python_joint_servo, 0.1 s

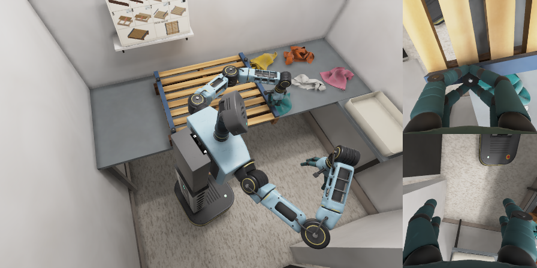R joints 144 80 -115 116 -69 111 128, 363 -351 315, 0 0 -100, 0 100 0, 112, tips 19 -66 131, 19 66 131, -19 66 131, -19 -66 131. L joints 89 22 -86 65 87 -93 -74, 579 129 152, 0 0 -100, 45 90 0, 0, tips 20 5 128, 19 -8 129, -19 -7 129, -19 8 130. Torso joints 677. Base. Camera -258 -314 1245, 26 39 -88, 85 -52 2
right.servo_j([2.521, 1.399, -2.015, 2.031, -1.206, 1.936, 2.236])
right.gripper.move(0.112)
right.move_thumb(0.019, -0.066, 0.131)
right.move_index(0.019, 0.066, 0.131)
right.move_middle(-0.019, 0.066, 0.131)
right.move_ring(-0.019, -0.066, 0.131)
left.servo_j([1.548, 0.391, -1.501, 1.137, 1.525, -1.620, -1.289])
left.gripper.move(0.000)
left.move_thumb(0.020, 0.005, 0.128)
left.move_index(0.019, -0.008, 0.129)
left.move_middle(-0.019, -0.007, 0.129)
left.move_ring(-0.019, 0.008, 0.130)
torso.move(0.677)
base.move(0.000, 0.000, 0.000)

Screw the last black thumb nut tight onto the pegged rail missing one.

right.servo_j([2.522, 1.399, -2.015, 2.032, -1.204, 1.937, 2.238])
left.servo_j([1.559, 0.398, -1.514, 1.147, 1.535, -1.613, -1.860])
left.move_thumb(0.019, -0.003, 0.124)
left.move_index(0.019, 0.010, 0.120)
left.move_middle(-0.019, 0.009, 0.120)
left.move_ring(-0.019, -0.010, 0.120)
